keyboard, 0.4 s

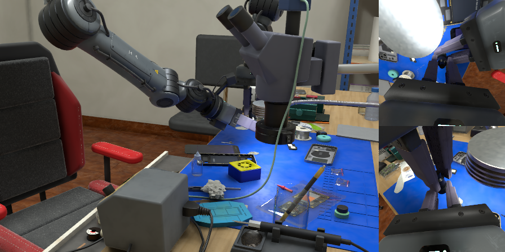R 176 335 1143, 82 45 36, 40 0 -92, 22. L 180 297 1145, 0 100 0, -94 0 34, 22. Base. Camera 1160, 1 29 96, 100 -2 0

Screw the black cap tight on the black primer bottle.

R> x22 L> r6 z13
